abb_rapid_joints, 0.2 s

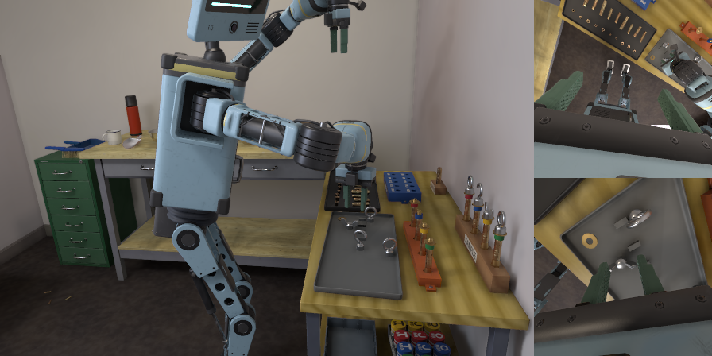R joints 88 46 -91 106 77 -82 9, 437 -221 76, 0 0 -100, 79 -61 0, 40. L joints 143 4 -93 55 124 -112 56, 453 26 535, 1 0 -100, 0 -100 0, 110. Torso joints 497. Base. Camera 72 -1334 558, 8 95 -31, 99 -10 -6
T_ROB_R: MoveAbsJ [87.9,46.4,-91.1,106.5,76.8,-81.8,8.8], vmax, fine, tool0;
T_ROB_R: g_MoveTo 40.0;
T_ROB_L: MoveAbsJ [142.9,4.0,-93.5,55.1,124.3,-111.6,56.5], vmax, fine, tool0;
T_ROB_L: g_MoveTo 110.0;
Set_torso [497.0];
Set_base [0.0,0.0,0.0];

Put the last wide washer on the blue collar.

T_ROB_R: MoveAbsJ [86.6,41.7,-92.5,108.7,74.3,-81.6,3.6], vmax, fine, tool0;
T_ROB_L: MoveAbsJ [143.0,4.0,-93.4,55.2,124.3,-111.6,56.6], vmax, fine, tool0;
Set_base [0.0,0.1,0.0];
